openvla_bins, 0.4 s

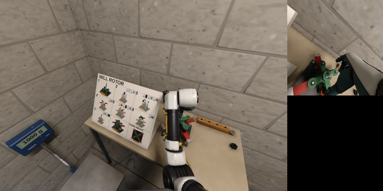R 228 98 659, 4 78 63, 50 -56 66, 68, tips 15 -9 124, 17 102 125, 6 45 85, -10 40 66, -21 39 59. Base. Camera 696, 0 -76 -65

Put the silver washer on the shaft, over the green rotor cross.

130 129 128 127 127 127 179 127 132 129 127 123 130 128 128 128 128 128 128 128 128 128 128 128 128
